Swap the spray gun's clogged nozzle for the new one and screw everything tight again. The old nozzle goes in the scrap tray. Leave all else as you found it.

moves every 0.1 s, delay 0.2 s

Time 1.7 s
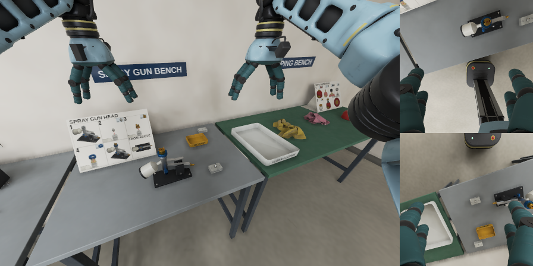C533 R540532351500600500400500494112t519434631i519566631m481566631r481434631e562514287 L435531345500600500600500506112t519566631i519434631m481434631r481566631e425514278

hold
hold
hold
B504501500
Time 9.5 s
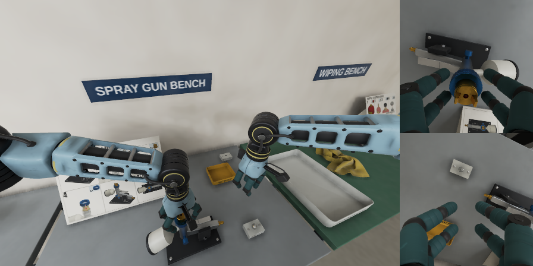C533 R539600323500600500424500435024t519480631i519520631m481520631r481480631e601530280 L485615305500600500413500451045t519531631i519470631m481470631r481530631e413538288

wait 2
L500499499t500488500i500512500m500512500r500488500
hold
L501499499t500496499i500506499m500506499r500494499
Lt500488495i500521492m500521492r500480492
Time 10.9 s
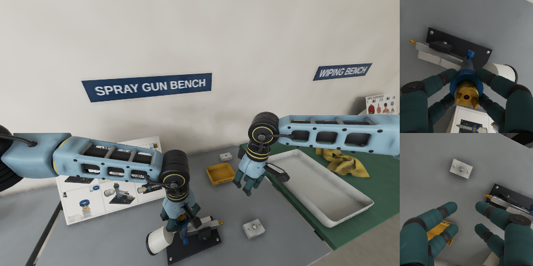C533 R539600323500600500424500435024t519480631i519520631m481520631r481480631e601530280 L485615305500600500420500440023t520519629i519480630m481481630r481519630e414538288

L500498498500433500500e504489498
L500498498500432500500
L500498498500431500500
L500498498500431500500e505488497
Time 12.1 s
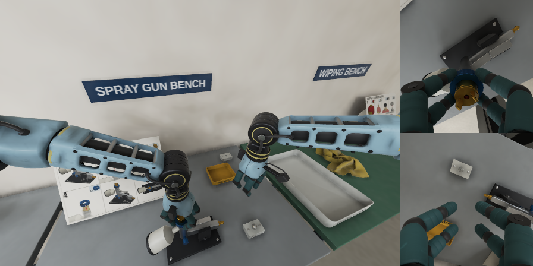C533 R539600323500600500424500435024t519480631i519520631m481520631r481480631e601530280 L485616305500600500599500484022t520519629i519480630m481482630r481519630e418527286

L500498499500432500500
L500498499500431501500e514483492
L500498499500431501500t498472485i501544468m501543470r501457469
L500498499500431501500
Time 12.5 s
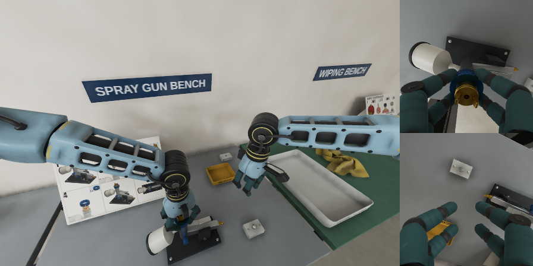C533 R539600323500600500424500435024t519480631i519520631m481520631r481480631e601530281 L485616305500600500582500558022t520519629i519480630m481482630r481519630e421523284

L499498499500431500500
L499498499500431500500
L499498499500431500500
L499498499500431501500e523481487
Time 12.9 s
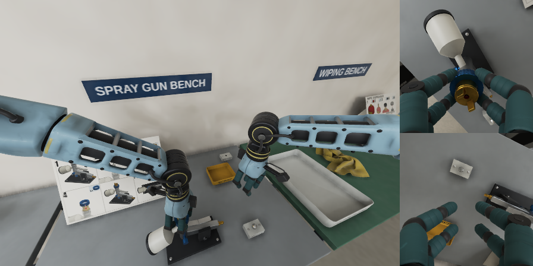C533 R539600323500600500424500435024t519480631i519520631m481520631r481480631e601530280 L485615305500600500516500599022t520519629i519480630m481482630r481519630e426516281

L499498498500432501500t498472486i501544468m501542470r501457469
L499498498500432501500i501544468m501542470r501457469
L499498498500431500500i501544468m501542470r501457469
L499498498500435500500i501544468m501542470r501457469
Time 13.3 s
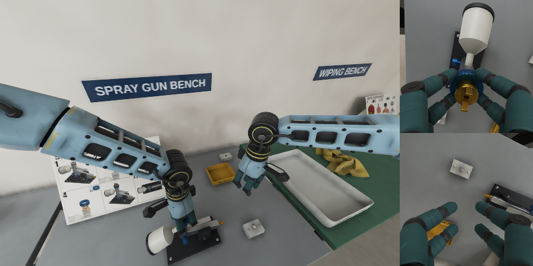C533 R539600323500600500424500435024t519480631i519520631m481520631r481480631e601530280 L485615305500600500449500586022t520519629i519480630m481482630r481519630e433510276

L499498498500453500500i501544468m501542470r501457469
Li501544468m501542470r501457469
R499499498 L499498498500491500500i502544468m502542470r502457469
Li502544468m502542470r502457469
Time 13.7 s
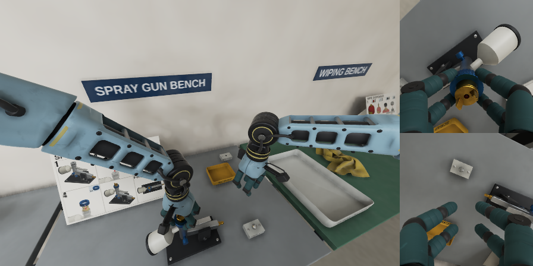C533 R539600323500600500424500435024t519480631i519520631m481520631r481480631e601530280 L485615305500600500404500526022t520519629i519481630m481482630r481519630e441506272

Li502544468m502542470r502457469
Li502544468m502542470r502457469
L499498498500501500500t499485494i501526488m501524488r501475488
L499498498500503500500t499500500i500499500m500499500r500499500
L499498498500509500500t500502500i500498500m500498500r500502500
L499498498500518500500t500504500i500497500m500496500r500503500
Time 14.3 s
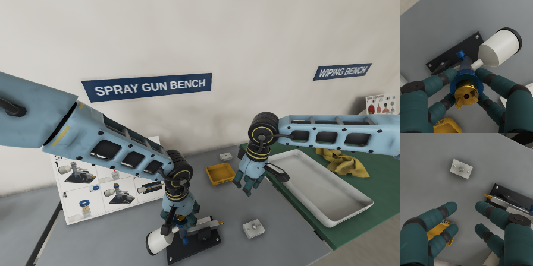C533 R539600323500600500424500435024t519480631i519520631m481520631r481480631e601530280 L485615305500600500403500522022t520519629i519480630m481482630r481519630e442505271

L499499498500532500500t500508500i500493500m500492500r500508500
L499499498500547500500t499510501i500492500m500490500r500509500
L499500499500558500500t499506501i500494500
L499500499500564500500m500496500r500503500
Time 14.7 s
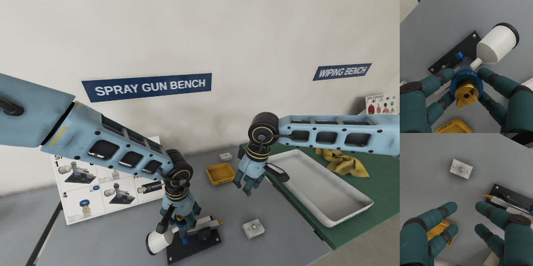C533 R539600323500600500424500435024t519480631i519520631m481520631r481480631e601530280 L485615305500600500408500539032t520524629i519475631m481476630r481525631e440506272

L499500500500566500500t499500501m500499501
L499500499500566499500
L499500499500566499500
L499500499500565499500
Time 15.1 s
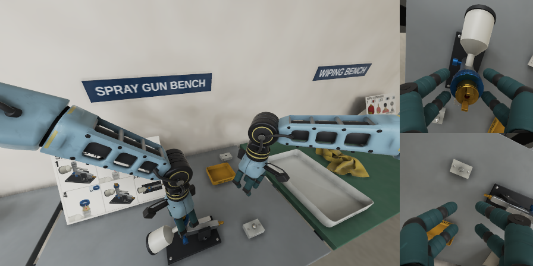C533 R539600323500600500424500435024t519480631i519520631m481520631r481480631e601530281 L485615305500600500455500589044t519530631i519470631m481469630r481531631e433511277

L500499499501566500500
L500499499501566500500
L500499499501566500500
L499500499500566499500e487516508
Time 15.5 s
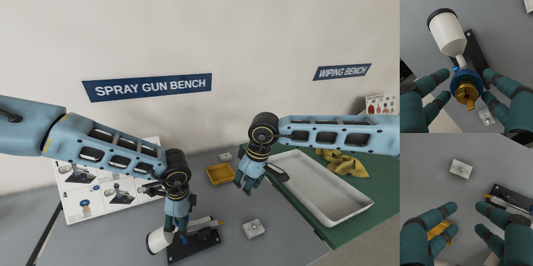C533 R539600323500600500424500435024t519480631i519520631m481520631r481480631e601530281 L485615305500600499528501596044t519530631i519470631m481469631r481531631e426517281

L499500499500565499500
L499500498500566499500
L499500498500566500500
L499499499500566500500
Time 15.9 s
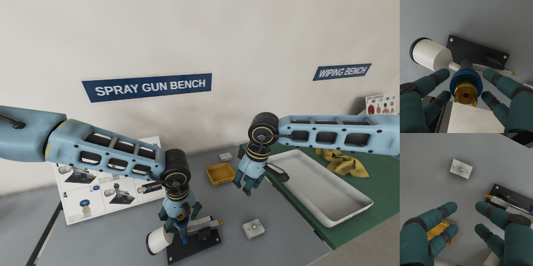C533 R539600323500600500424500435024t519480631i519520631m481520631r481480631e601530281 L485615305500600500587500550044t519530631i519470631m481469631r481531631e421522284

L500499499500566500500e493513505
L500500499500566499500
L500500499500566499500
L499500499500566499500
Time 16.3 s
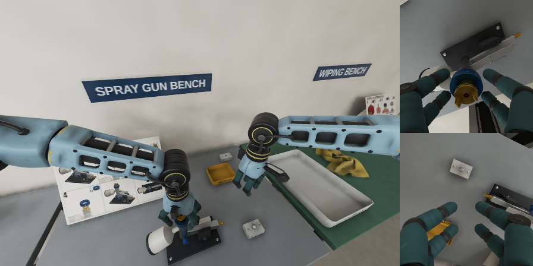C533 R539600323500600500424500435024t519480631i519520631m481520631r481480631e601530281 L485615305500600500597500477044t519530631i519470631m481469631r481531631e418528286

L499500499500566500500e495511503
L499500499500566500500
L499500499501566500500
L500499499500566499500
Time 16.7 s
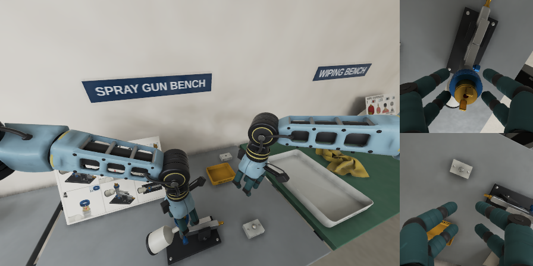C533 R539600323500600500424500435024t519480631i519520631m481520631r481480631e601530281 L485615305500600500554500416044t519530631i519470631m481469631r481531631e416532287

L499499499500566499500e496510502
L500499499500566500500
L499500499500554500500
L500500498500534500500
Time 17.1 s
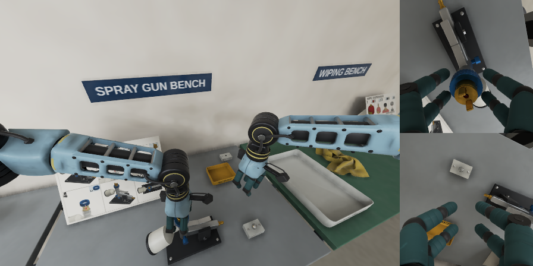C533 R539600323500600500424500435024t519480631i519520631m481520631r481480631e601530281 L485615305500600500481500402044t519530631i519470631m481469631r481531631e414535288

hold
hold
L499500499500501500500
hold
